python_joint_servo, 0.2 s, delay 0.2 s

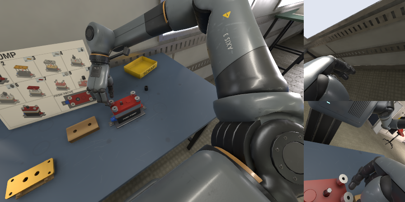R joints 117 54 -123 88 -17 77 66, 472 -56 950, -1 -2 -100, -76 65 -1, 16, tips 17 24 124, 25 68 125, 6 44 75, -13 40 66. L joints -35 59 64 134 61 -101 45, 313 566 1011, 0 1 -100, -70 -71 -1, 96, tips 17 13 122, 29 -106 123, 6 -107 125, -18 -107 121. Torso joints 532. Base. Camera 118 -41 1285, 57 -35 -74, -52 -85 0
right.servo_j([2.043, 0.937, -2.148, 1.538, -0.292, 1.347, 1.149])
right.gripper.move(0.016)
right.move_thumb(0.017, 0.024, 0.124)
right.move_index(0.025, 0.068, 0.125)
right.move_middle(0.006, 0.044, 0.075)
right.move_ring(-0.013, 0.040, 0.066)
left.servo_j([-0.616, 1.037, 1.125, 2.347, 1.058, -1.763, 0.778])
left.gripper.move(0.096)
left.move_thumb(0.017, 0.013, 0.122)
left.move_index(0.029, -0.106, 0.123)
left.move_middle(0.006, -0.107, 0.125)
left.move_ring(-0.018, -0.107, 0.121)
torso.move(0.532)
base.move(0.000, 0.000, 0.000)

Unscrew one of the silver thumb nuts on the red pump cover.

right.servo_j([2.060, 1.122, -2.185, 1.758, -0.298, 0.967, 1.551])
right.gripper.move(0.008)
right.move_thumb(0.017, 0.029, 0.124)
right.move_index(0.024, 0.062, 0.125)
right.move_middle(0.006, 0.044, 0.074)
left.servo_j([-0.617, 1.037, 1.122, 2.346, 1.056, -1.760, 0.777])
